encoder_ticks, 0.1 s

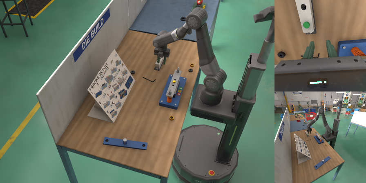R joints 15 32 96 0 51 -105, 466 -175 97, 0 0 -100, -100 0 0, 34. Torso joints 475. Base. Camera 82 1444 1493, 24 -65 -72, -95 -32 -2
2217,2416,3145,2047,2634,857,34,475,0,0,2048

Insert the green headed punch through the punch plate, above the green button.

2250,2467,3083,2044,2642,826,34,475,0,0,2048
